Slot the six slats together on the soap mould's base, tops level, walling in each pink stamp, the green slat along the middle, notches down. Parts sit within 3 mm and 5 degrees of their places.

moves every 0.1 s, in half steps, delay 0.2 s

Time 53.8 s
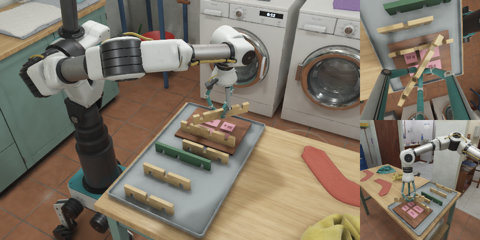C539 R530690500498599511479489597008t500484700i507505699m495504700e462599438

R501550551504576499500
R500554531502548500500
R499548516502526500500
R500530508
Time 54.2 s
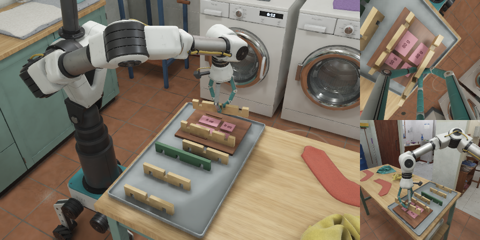C539 R531695511505599512538487592008t500484700i507505699m495504700e464594446

hold
hold
R498500502
hold
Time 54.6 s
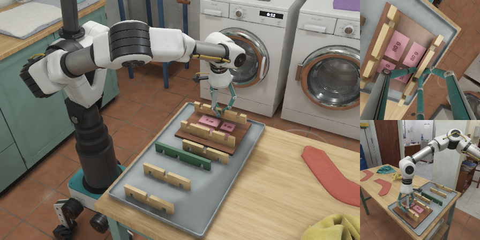C539 R531702513506599512548487587008t500484700i507505699m495504700e466596448

hold
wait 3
R500496500506500499500
R502496498510500498500
R501500496510502498500
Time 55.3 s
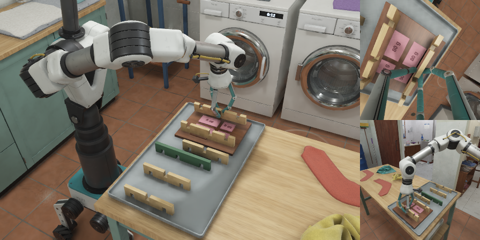C539 R531702513506599512548486587008t500484700i507505699m495504700e466596448

R500504498
R498508502
R498510502
R498508502
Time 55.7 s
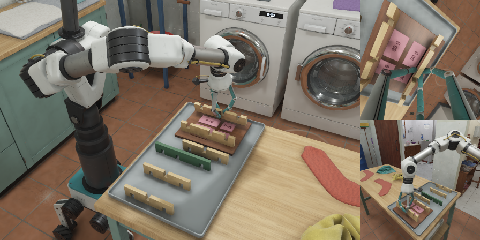C539 R531702513508598517548482586008t500484700i507505699m495504700e465597444

R498506502
R498504500
R498502498498500500500
R498500500495500503500
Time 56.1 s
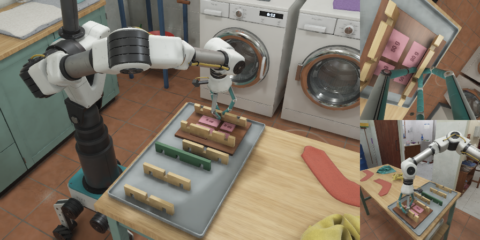C539 R531704513508598517549482585008t500484700i507505699m495504700e465598444

R501500504489500504500
R502502510483500508500
R502504512480500510500
R504504511480500510500
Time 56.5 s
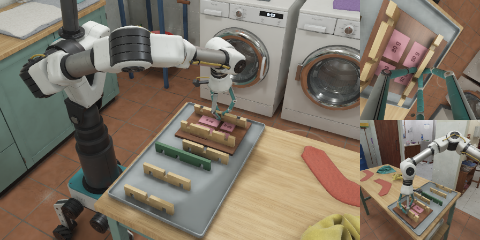C539 R531705513506599513549486586008t500484700i507505699m495504700e466598445

R504504511480500510500
R504502509485500507500
hold
hold
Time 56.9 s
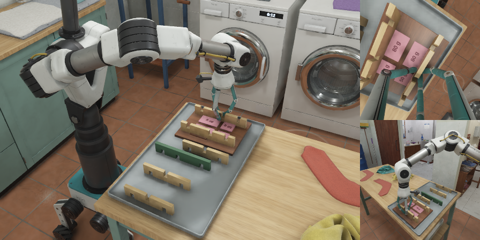C539 R532706513500600502549498587008t500484700i507505699m495504700e470598455

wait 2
Rt500504499i500498500m501497499
Rt500501500i500500501m500500501
Rt500499500i501500500m499500500
Rt500498500i502501500m498501500
Rt500498499i503501499m497501499
Rt500497500i503501500m497501500
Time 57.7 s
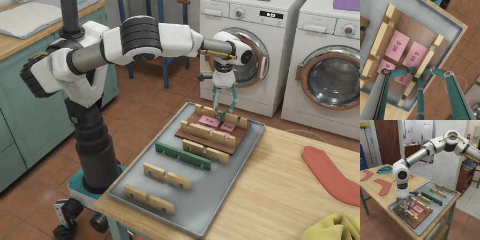C539 R532706514499600500549501587010t500482700i508505699m494505700e471598458

Rt500494500i508505500m490505500
Rt500496500i508504500m490505500
Rt500500499i506503500
Rt500503500
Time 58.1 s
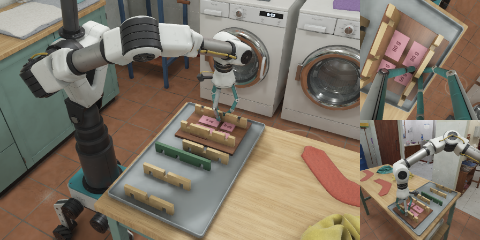C539 R532706514499600500549501587024t500477700i514509699m487509700e471598458

R498490502m499500500
R498476502
R498456500
R498438500
